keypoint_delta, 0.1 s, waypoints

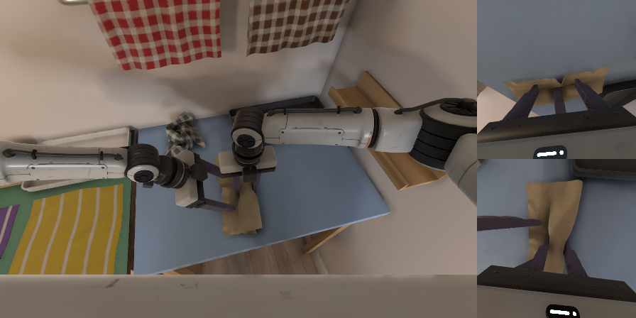R 20 558 274, 0 100 0, 99 0 15, 38. L -34 553 264, 60 79 14, -19 -3 98, 95. Base. Head 0 56. Camera 574, 0 83 56, 100 0 0

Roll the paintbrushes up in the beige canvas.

R499500499507501502498500501 L500500500499501500501498500 B500500500 E499499
